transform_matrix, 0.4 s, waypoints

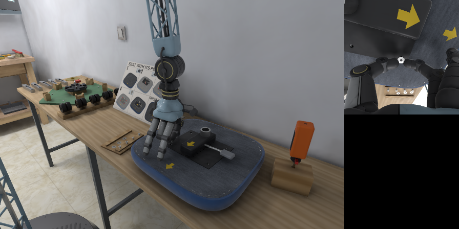R 625 -88 859, -2 -2 -100, -77 -64 3, 9, tips 0 -18 158, 30 111 167, 0 14 160, -30 110 168. Base. Camera 424 -736 1288, 28 86 -43, 95 -31 -2
matrix: 0.641 -0.767 -0.024 0.625 -0.768 -0.640 -0.019 -0.088 -0.001 0.030 -1.000 0.859; gripper: 0.009; thumb: 0.000 -0.018 0.158; index: 0.030 0.111 0.167; middle: 0.000 0.014 0.160; ring: -0.030 0.110 0.168
base: 0.000 0.000 0.000

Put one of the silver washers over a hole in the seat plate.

matrix: 0.640 -0.768 -0.022 0.624 -0.768 -0.640 -0.020 -0.088 0.001 0.029 -1.000 0.847; gripper: 0.000; thumb: 0.000 -0.016 0.157; index: 0.030 0.111 0.168; middle: 0.000 0.010 0.158
